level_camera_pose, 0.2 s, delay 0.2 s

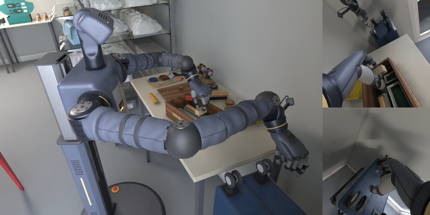R 369 580 524, 0 100 0, 56 0 -83, 30, tips 15 16 124, 15 78 126, 6 44 74, -10 40 66, -22 39 60. L 146 594 910, 6 99 -9, -57 11 81, 12, tips 15 -28 124, 15 -63 125, 7 -45 63, -10 -43 56, -22 -42 51. Base. Camera 727, -3 53 84, 100 6 0
R592645381500600500556500417030t500500500i500500500m500500500r500500500l500500500 L536648477506599491443511581012t500500500i500500500m500500500r500500500l500500500 B500500500

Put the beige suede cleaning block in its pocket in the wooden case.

L536663477509599489443514581000t501484495i502514496
